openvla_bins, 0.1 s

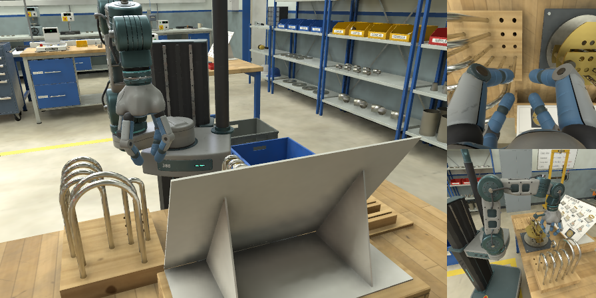R -174 11 818, 5 95 32, 91 9 -41, 42, tips 0 -31 158, 30 0 157, 0 31 158, -30 0 157. Base. Camera 561, -2 -93 -37

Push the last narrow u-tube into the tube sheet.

121 133 124 127 128 128 68 128 128 128 128 128 128 128 128 128 128 128 128 128 128 128
